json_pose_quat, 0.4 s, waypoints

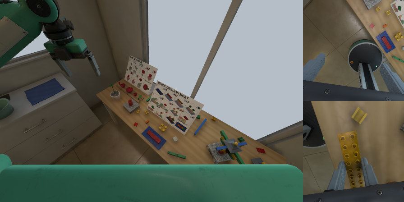R 124 -373 105, 0 -1 -100, 72 -69 0, 31. L 491 285 578, 0 0 -100, 0 -100 0, 110. Base. Camera 130 -1 827, 64 0 -77, 0 -100 0
{"right": {"position": [0.124, -0.373, 0.105], "rotation": [0.003, 0.919, 0.394, -0.002], "gripper": 0.031}, "left": {"position": [0.491, 0.285, 0.578], "rotation": [0.000, -1.000, 0.000, 0.001], "gripper": 0.110}, "base": [0.000, 0.000, 0.000]}

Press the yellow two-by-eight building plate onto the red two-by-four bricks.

{"right": {"position": [0.192, -0.241, 0.104], "rotation": [0.004, 0.919, 0.395, -0.001], "gripper": 0.000}}
